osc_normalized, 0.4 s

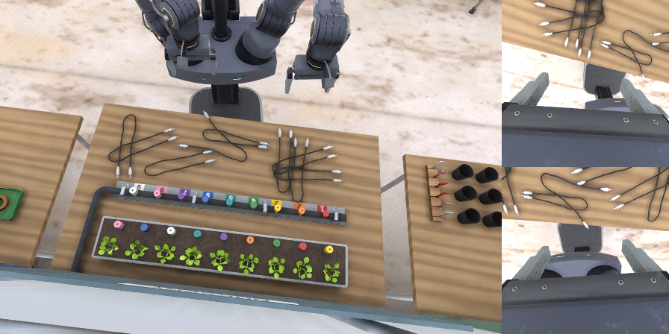R 368 -81 1189, 0 0 -100, 0 -100 0, 110. L 451 257 1206, 0 0 -100, 0 -100 0, 110. Base. Camera 971 25 1957, -35 6 -94, 5 100 5

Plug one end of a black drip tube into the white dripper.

[0.007, 0.015, -0.001, 0.000, 0.000, 0.000, -1.00, 0.007, 0.015, -0.006, 0.000, 0.000, 0.000, -1.00, 0.352, 0.546, -0.172]
